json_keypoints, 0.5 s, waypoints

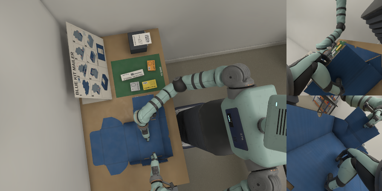R 486 -40 -1, 1 1 -100, 0 100 1, 25, tips 13 14 91, 13 66 91, 5 36 62. L 469 102 111, -1 -30 -95, 2 95 -30, 27, tips 13 -12 91, 14 -66 92, 5 -37 62. Base. Camera 516 -93 1209, -5 -15 -99, -98 18 2
{"right": {"points": [485.0, -40.5, 118.7, 485.9, -62.1, -1.5, 486.1, -17.1, -1.2], "thumb": [12.8, 13.5, 90.7], "index": [13.1, 66.2, 91.2], "middle": [5.4, 36.1, 62.3]}, "left": {"points": [470.0, 138.0, 225.3, 469.8, 124.2, 103.8, 469.0, 79.2, 118.1], "thumb": [13.2, -11.8, 90.6], "index": [13.6, -66.0, 91.5], "middle": [5.2, -37.4, 62.0]}, "base": [0.0, 0.0, 0.000]}

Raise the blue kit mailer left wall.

{"right": {"points": [484.5, -41.4, 104.2, 484.6, -69.2, -15.8, 485.3, -13.4, -15.8], "thumb": [16.8, 6.9, 91.7], "index": [10.2, 76.3, 94.3], "middle": [5.3, 37.0, 62.2]}, "left": {"points": [472.0, 208.2, 206.5, 471.6, 167.9, 91.3, 470.9, 129.2, 113.5], "thumb": [13.0, -14.3, 90.1], "index": [13.1, -65.6, 91.5], "middle": [5.2, -36.9, 62.2]}, "base": [0.2, 0.5, 0.000]}
